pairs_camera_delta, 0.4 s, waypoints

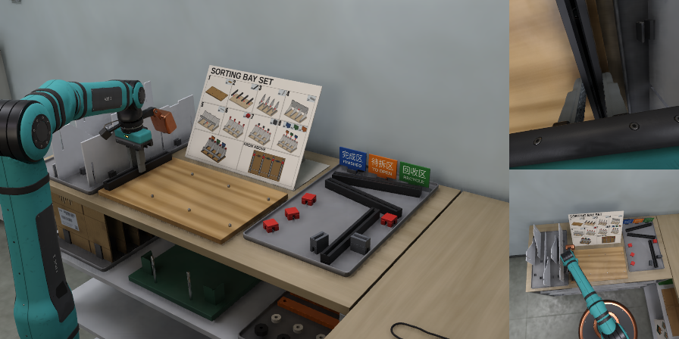R -344 -9 1838, 5 89 45, -78 -24 58, 23. Base. Camera 827, -5 -90 -44

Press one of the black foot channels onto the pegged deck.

position x=+0 y=+2 z=+1 rotation rx=-0.1 ry=+0.0 rz=+0.0 grip=+14 | base forward=+0 left=+0 turn_left=+0.0
